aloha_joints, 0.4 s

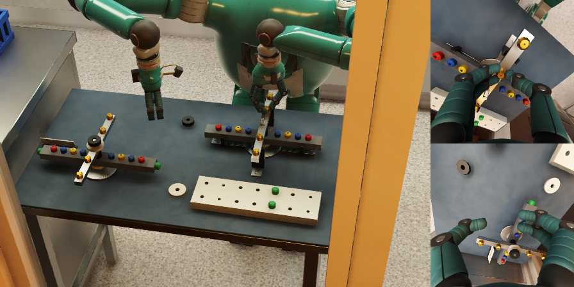R joints 133 89 -86 115 110 -91 35, 459 -263 152, 0 0 -100, 94 34 0, 47, tips 0 -33 129, 12 32 131, -12 31 131. L joints 125 48 -71 129 -78 89 -131, 333 20 99, 2 -2 -100, -49 87 -2, 8, tips 0 13 145, 12 -11 146, -12 -12 146. Torso joints 341. Base. Camera 1830 212 1303, -73 -17 -66, -19 98 -4
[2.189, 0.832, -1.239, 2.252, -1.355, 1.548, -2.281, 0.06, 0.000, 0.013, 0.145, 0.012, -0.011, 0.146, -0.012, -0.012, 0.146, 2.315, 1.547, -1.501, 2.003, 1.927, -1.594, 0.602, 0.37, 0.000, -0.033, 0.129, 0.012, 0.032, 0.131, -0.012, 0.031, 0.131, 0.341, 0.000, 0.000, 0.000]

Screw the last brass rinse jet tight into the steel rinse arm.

[2.161, 0.830, -1.220, 2.253, -1.369, 1.560, -2.625, 0.11, 0.000, 0.016, 0.145, 0.012, -0.014, 0.146, -0.012, -0.015, 0.146, 2.311, 1.547, -1.503, 2.004, 1.925, -1.590, 0.602, 0.38, 0.000, -0.032, 0.129, 0.012, 0.032, 0.131, -0.012, 0.032, 0.131, 0.343, 0.000, 0.000, 0.000]
